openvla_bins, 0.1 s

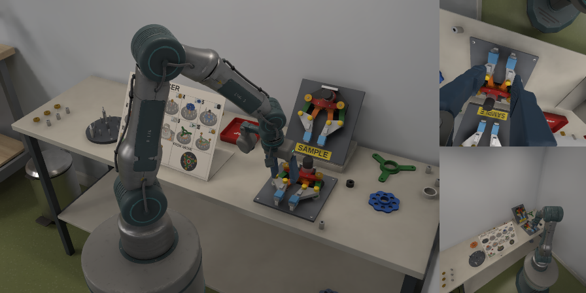R 177 82 1461, 16 68 72, -85 -27 44, 50. Base. Camera 1911, -5 -81 -59

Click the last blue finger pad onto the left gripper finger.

133 125 130 128 128 128 141 128 128 128
